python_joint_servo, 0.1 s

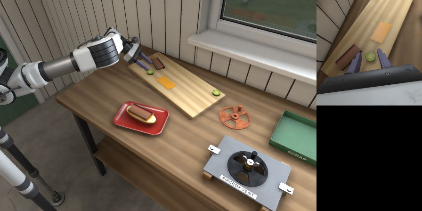R joints 34 103 -109 100 -123 95 123, 840 -29 66, 43 -62 -66, -82 -57 -1, 46. Torso joints 585. Base. Camera 260 -801 746, 45 54 -71, 75 -66 -3
arm.servo_j([0.599, 1.794, -1.903, 1.739, -2.139, 1.657, 2.150])
arm.gripper.move(0.046)
torso.move(0.585)
base.move(0.000, 0.000, 0.000)

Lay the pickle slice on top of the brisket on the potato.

arm.servo_j([0.603, 1.782, -1.918, 1.733, -2.157, 1.638, 2.147])
arm.gripper.move(0.043)
